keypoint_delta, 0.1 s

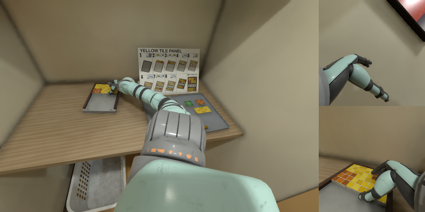R -267 525 705, -67 74 5, -9 -14 99, 41, tips 12 2 104, 13 75 105, 5 37 62. L -359 411 -300, -64 -17 75, 70 25 66, 81, tips 13 10 103, 18 -89 104, 3 -89 105. Base. Head -78 41. Camera 1401, 7 67 74, 100 -10 0

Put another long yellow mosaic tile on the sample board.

R510483490500498506501500495t501501500i500489500m500500499 L500500500499500501499500501 B500500500 E500500
